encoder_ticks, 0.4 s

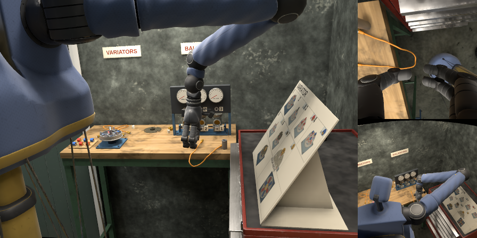R joints 95 57 -122 124 -62 -11 -36, 555 -314 74, -2 7 -100, -99 -16 0, 23, tips 0 -24 158, 15 22 160, -15 22 160. Torso joints 864. Base. Camera -548 -873 579, 83 47 -30, 47 -88 -7
3126,2695,659,3460,1347,1925,1636,23,0,-24,158,15,22,160,-15,22,160,864,0,0,2048

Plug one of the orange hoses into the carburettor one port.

3124,2696,665,3458,1347,1911,1684,23,0,-24,158,15,23,160,-15,22,160,864,0,0,2048
